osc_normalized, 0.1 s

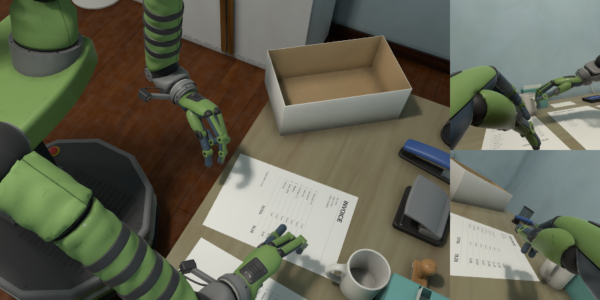R 793 -22 47, 20 45 -87, 36 80 49, 0, tips 54 104 113, 23 92 144, 6 92 144. L 577 107 105, 58 -52 -63, -75 -5 -66, 13, tips 16 -20 147, 16 -61 144, 6 -34 80. Camera 865 -338 909, -28 49 -82, 88 48 -2

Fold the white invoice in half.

[0.026, 0.014, -0.052, 0.037, -0.012, 0.063, 1.00, 0.000, 0.000, 0.000, 0.000, 0.000, 0.000, 0.000, 0.000, 0.000, -0.028, 0.002, -0.044, 0.016, -0.095, 0.001, 0.82, 0.000, 0.000, 0.000, 0.000, 0.000, 0.000, -0.001, 0.003, 0.008]
